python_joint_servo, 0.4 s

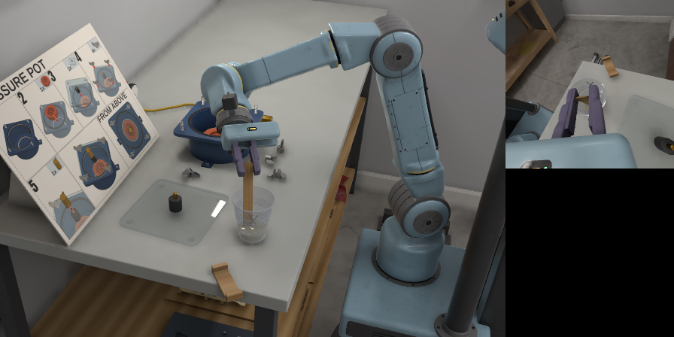R joints -24 13 -4 99 30 108 32, 388 309 141, -44 79 -43, 87 49 1, 17. Torso joints 256. Camera 132 1173 732, 22 -81 -55, -96 -29 3
arm.servo_j([-0.419, 0.221, -0.066, 1.721, 0.515, 1.882, 0.559])
arm.gripper.move(0.017)
torso.move(0.256)

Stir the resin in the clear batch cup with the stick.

arm.servo_j([-0.436, 0.178, -0.060, 1.778, 0.537, 1.847, 0.574])
arm.gripper.move(0.000)
